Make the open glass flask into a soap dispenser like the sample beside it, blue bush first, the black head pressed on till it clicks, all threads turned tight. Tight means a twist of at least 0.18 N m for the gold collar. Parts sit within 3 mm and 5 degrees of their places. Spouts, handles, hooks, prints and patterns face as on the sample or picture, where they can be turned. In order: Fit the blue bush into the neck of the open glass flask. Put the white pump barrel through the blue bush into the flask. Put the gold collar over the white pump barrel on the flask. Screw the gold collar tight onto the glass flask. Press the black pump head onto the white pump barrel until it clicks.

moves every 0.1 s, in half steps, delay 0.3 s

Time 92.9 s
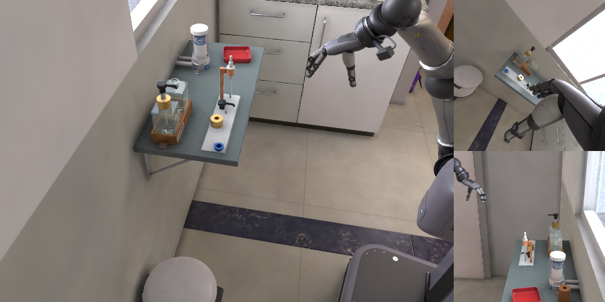C545 R560625432500600500409500542081t513490603i518589604m503590605r489590602e633633441

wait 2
Ri501500500r500491501
Rm501500500r500464495
Ri502500500m502500500r502446473
Rr502455456
Rr502478459
Rr501496477
hold
Rr500500497
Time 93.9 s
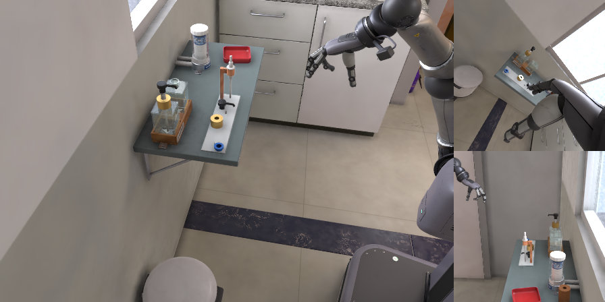C545 R560625432500600500409500542081t513490603i519589604m505590605r491537579e633633441

hold
Re505494506
Re509488513
Re513482518
Re514476522
R500500497e517472525
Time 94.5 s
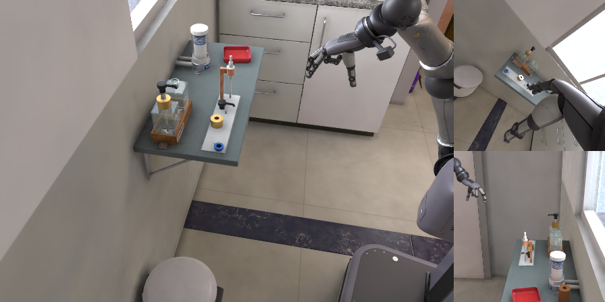C545 R560625432500600500409500542081t513489603i520589604m505590605r491533555e633633441

Re518468527
Re519466528
Re519462528
Re521460530
Re519456528
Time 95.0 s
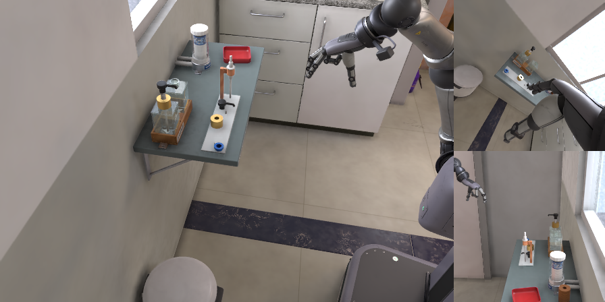C545 R560625432500600500409500542081t513489603i520589604m505590605r491533555e636628446

Re518456530
Re517454528
Re517452528
Re515450527
R500500500e514448525
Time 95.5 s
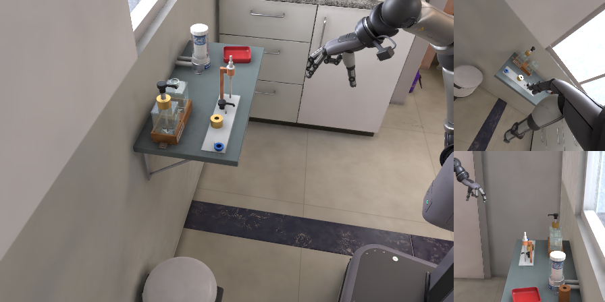C545 R560625432500600500409500542081t513489603i520589604m505590605r491533555e640619452

Re513448523
Re511448522
Re510450520
Re507450517
Re506452516
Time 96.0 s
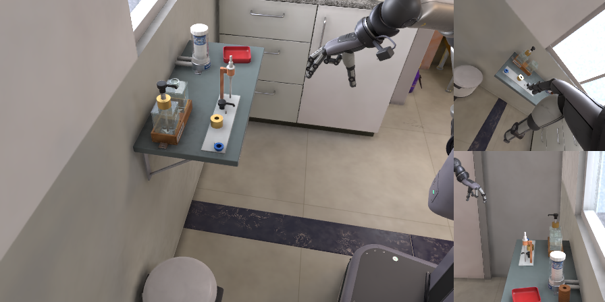C545 R560625432500600500409500542081t513489603i520589604m505590605r491533555e643608458

Re505452514
Re503452513
Re503452513
Re502452511
Re499452511
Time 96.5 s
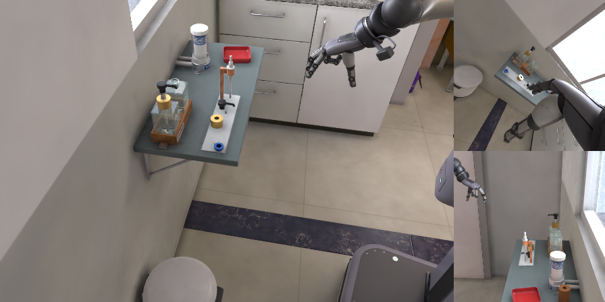C545 R560625432500600500409500542081t513489603i520589604m505590605r491533555e645597461

Re498452510
Re499452508
Re498452507
Re497452505
Re497452505
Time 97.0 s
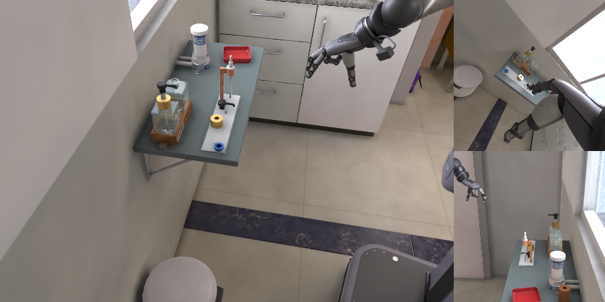C545 R560625432500600500409500542081t513489603i520589604m505590605r491533555e645587464

Re495452504
Re494452502
Re494454502
Re493462501
R500498497e494468500
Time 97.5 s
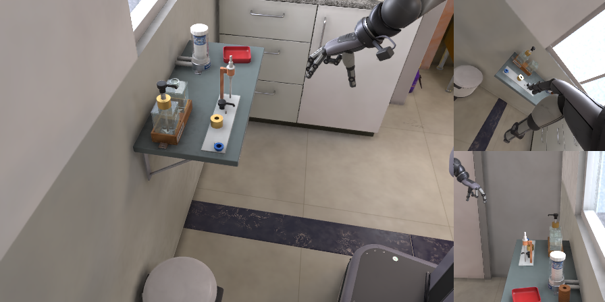C545 R560625432500600500409500542081t513489603i520589604m505590605r491533555e644576465

Re494474500
Re497478500
R502498499e497482500
Re497486500
hold
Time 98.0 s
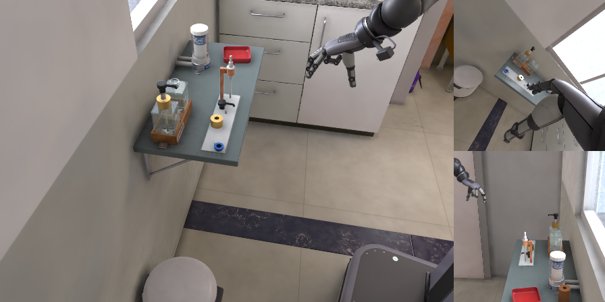C545 R560625432500600500409500542081t513489603i520589604m505590605r491533555e643568465

hold
hold
hold
R500498497
R499504490502496499500
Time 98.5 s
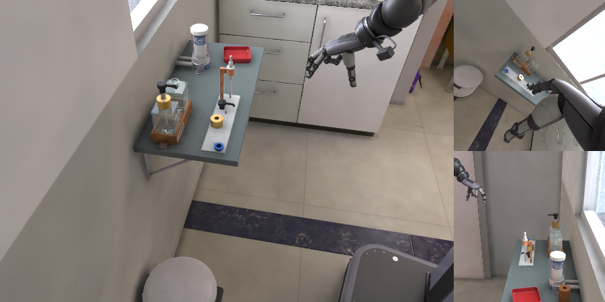C545 R560625432500600500409500542081t513489603i520589604m505590605r491533555e642565465

R497514476505488496500e477508504
R494530454508476493500e455520510
R492544433509464492500e435536514
R493552413508456491500e423552515
R495552400506450492500e414568514
R499544392502448496500e411582514
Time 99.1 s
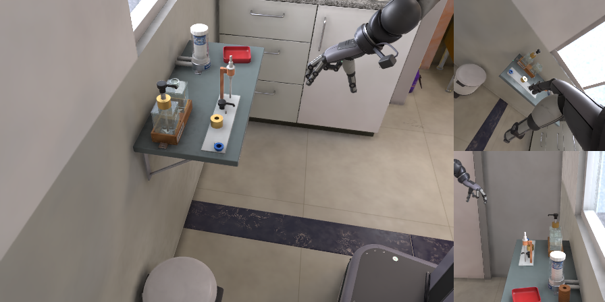C545 R560629428502600503406501534081t513489603i520589604m505590605r491533555e639566466

R500534394497450500500e416590513
R501520401493456504500e426592512
R501510416488464505500e438586509
R500502433487472506500e453574507
R500498455488480505500e467558505
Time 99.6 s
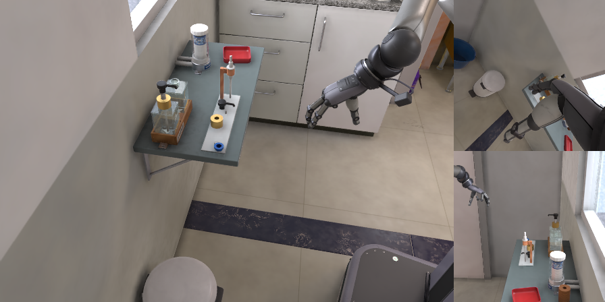C545 R559638408505600508400505501081t513489603i520589604m505590605r491533555e621581468

R500496473e481536503
Re491518502
hold
hold
hold
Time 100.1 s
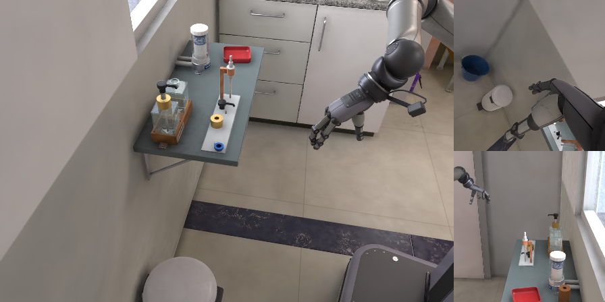C545 R559639395500600500402500480081t513489603i520589604m505590605r491533555e611596469

B501499500
B506497502
B514493506
B524487511
B533482514
B542478517
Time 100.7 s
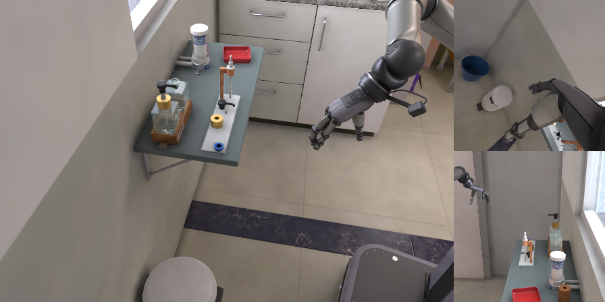C545 R559639395500600500402500480081t513489603i520589604m505590605r491533555e610597470

R497500503 B548475520
B554472523
B559470525
B562468526
B564467527
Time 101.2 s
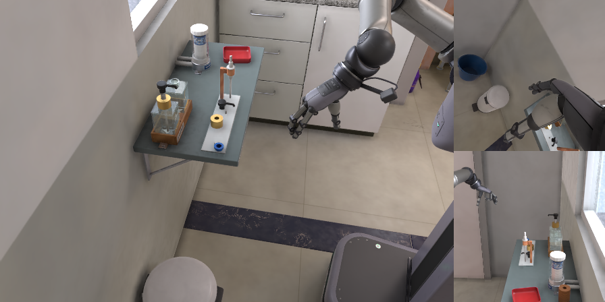C545 R546639405500600500403500475081t513489603i520589604m505590605r491533555e594597483

B564466526
B563467526
R495504518497500500500 B560468526
B556471525
B550474522
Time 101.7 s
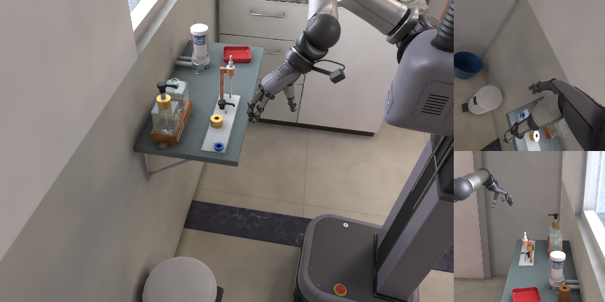C545 R524638419500600501406500466081t513489603i520589604m505590605r491533555e564597503

B543478519
B536481515
B528486512
R506500500 B519491508
B509495504
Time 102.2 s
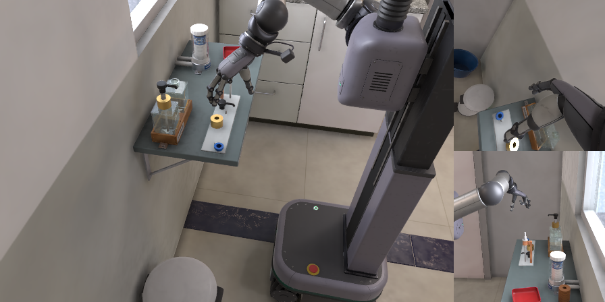C545 R502639433500600500409500458081t513489603i520589604m505590605r491533555e536597521

hold
hold
hold
hold
R500528503t500502501i500497501m500498500
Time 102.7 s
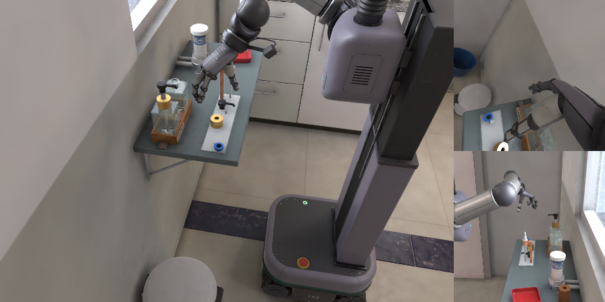C545 R495639437500600500410500456081t513489603i520589604m505590605r491533555e527597525

R503554503t500510501i500487501m500490500
R504590502t500511501i500486501m500488500
R504610502t500513501i500488500m500488500
R504624502t500511500i500490500m500488500
R504624502t500512500i500496500m500488500e476558476
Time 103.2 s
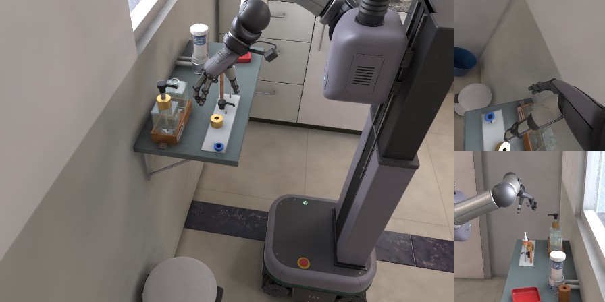C545 R495642436500600500410500456081t513492604i520585605m505587605r491533555e526598525

R504612502t500505500i500496500m500495500e479556476
R503592503t500504500i500496500m500496500e483548475
R501564502t500505500i500497500m500497500e487536477
R501540502t502526495i499488499m500487497r500501498
R501522502t500506499i500496499m500496499r500501500
